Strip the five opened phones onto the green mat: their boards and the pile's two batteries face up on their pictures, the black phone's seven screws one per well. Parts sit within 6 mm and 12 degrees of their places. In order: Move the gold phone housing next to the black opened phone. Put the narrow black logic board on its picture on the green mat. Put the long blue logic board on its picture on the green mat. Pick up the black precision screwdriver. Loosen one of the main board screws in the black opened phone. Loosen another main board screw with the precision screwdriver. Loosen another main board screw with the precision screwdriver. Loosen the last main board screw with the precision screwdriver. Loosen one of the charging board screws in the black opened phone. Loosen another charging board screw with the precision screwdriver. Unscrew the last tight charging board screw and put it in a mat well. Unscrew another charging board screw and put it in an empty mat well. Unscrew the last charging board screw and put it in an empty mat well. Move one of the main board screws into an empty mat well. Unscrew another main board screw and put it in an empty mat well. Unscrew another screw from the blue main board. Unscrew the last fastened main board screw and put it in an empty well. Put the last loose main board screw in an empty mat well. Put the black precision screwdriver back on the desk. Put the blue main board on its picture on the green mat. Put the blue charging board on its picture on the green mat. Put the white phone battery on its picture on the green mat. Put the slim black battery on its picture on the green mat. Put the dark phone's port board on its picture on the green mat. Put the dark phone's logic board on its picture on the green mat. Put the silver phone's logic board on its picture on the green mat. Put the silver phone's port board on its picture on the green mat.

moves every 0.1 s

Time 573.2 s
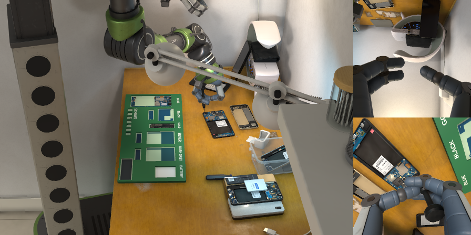C536 R526752616499600503416498554000t500504625i512498628m488503628e470662554 L524689662576564491508504600024t500521630i512480630m488480630e394654653

R495499495499577500500
R493499496499577500500
R493499497499576501500
R492499499500576501500
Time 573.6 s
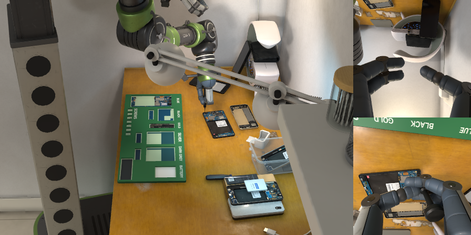C536 R525751615502600502489498599000t500504625i512498628m488503628e477660565 L524689662576564491508504600024t500521630i512480630m488480630e394654653

R492499500500576501500
R493499501500576501500
R494500502500576501500
R495499504500577501500
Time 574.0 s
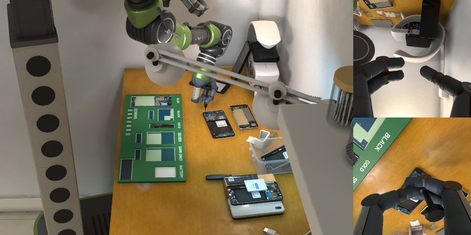C536 R523752616503600500571498571000t500504625i512498628m488503628e483658568 L525689662576564491508504600024t500521630i512480630m488480630e394654653

R495499504500577501500
R497499505501576501500
R498500505501576500500
R500499505501576500500
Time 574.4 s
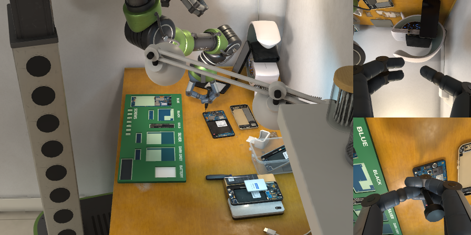C536 R522752618502600498599498489000t500504625i512498628m488503628e483660563 L524689662576564491508504600024t500521630i512480630m488480630e394654653

R501499505500577500500
R502499504501576500500
R503500504501576500500
R504500503501576499500
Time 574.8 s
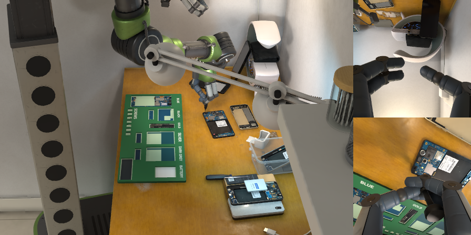C536 R523752620499600497554498416000t500504625i512498628m488503628e475662554 L524689662576564491508504600024t500521630i512480630m488480630e394654653

R505499502501575499500
R505499500501569499500
R505499500501561498500
R504499499501551498500
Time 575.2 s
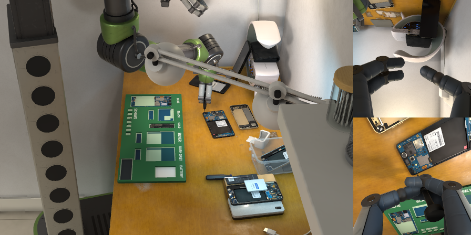C536 R525752620497600498477497403000t500504625i512498628m488503628e467663547 L524689662576564491508504600024t500521630i512480630m488480630e394654653

R502500500501534498500
hold
R500502500
R500502500500501500500
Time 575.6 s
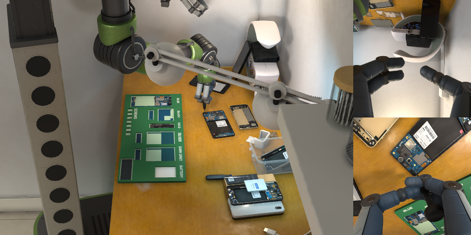C536 R525752620498600499457498410000t500504625i512498628m488503628e465663545 L524689662576564491508504600024t500521630i512480630m488480630e394654653

hold
hold
R499500499
hold
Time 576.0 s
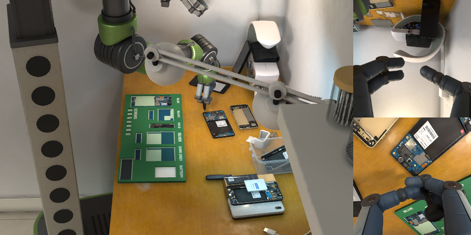C536 R525752620498600499457498410000t500504625i512498628m488503628e465663545 L524689662576564491508504600024t500521630i512480630m488480630e394654653

hold
hold
hold
hold
